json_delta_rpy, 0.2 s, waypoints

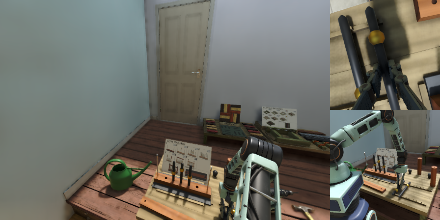R 383 -289 233, -22 10 -97, 41 91 0, 17. Base. Camera 13 124 1066, 93 -11 -34, -12 -99 0

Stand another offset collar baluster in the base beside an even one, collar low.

{"arm": {"position": {"x": 1.1, "y": 0.9, "z": 19.0}, "rotation": {"roll": -0.1, "pitch": -0.5, "yaw": 0.0}, "grip": 0.00}, "base": {"forward": -0.1, "left": 0.0, "turn_left": 0.0}}
